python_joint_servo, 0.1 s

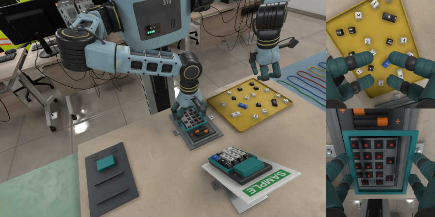R joints 96 22 -110 98 -87 72 -15, 441 -47 50, 0 -1 -100, -1 -100 1, 87, tips 19 -52 131, 19 51 131, -19 51 131, -19 -52 131. L joints 106 53 -108 109 -92 87 33, 471 248 130, 7 16 -98, 93 -37 0, 17, tips 19 17 109, 19 -16 109, -19 -16 109, -19 16 109. Torso joints 699. Base. Camera 817 -248 543, -67 18 -72, 39 91 -13
right.servo_j([1.679, 0.392, -1.922, 1.719, -1.522, 1.259, -0.262])
right.gripper.move(0.087)
right.move_thumb(0.019, -0.052, 0.131)
right.move_index(0.019, 0.051, 0.131)
right.move_middle(-0.019, 0.051, 0.131)
right.move_ring(-0.019, -0.052, 0.131)
left.servo_j([1.845, 0.924, -1.888, 1.901, -1.600, 1.519, 0.576])
left.gripper.move(0.017)
left.move_thumb(0.019, 0.017, 0.109)
left.move_index(0.019, -0.016, 0.109)
left.move_middle(-0.019, -0.016, 0.109)
left.move_ring(-0.019, 0.016, 0.109)
torso.move(0.699)
base.move(0.000, 0.000, 0.000)

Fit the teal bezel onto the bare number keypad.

right.servo_j([1.672, 0.359, -1.915, 1.709, -1.523, 1.256, -0.237])
right.gripper.move(0.071)
right.move_thumb(0.019, -0.042, 0.132)
right.move_index(0.019, 0.037, 0.132)
right.move_middle(-0.019, 0.037, 0.132)
right.move_ring(-0.019, -0.038, 0.132)
left.move_index(0.019, -0.017, 0.109)
left.move_middle(-0.019, -0.017, 0.109)
base.move(0.000, 0.000, -0.001)
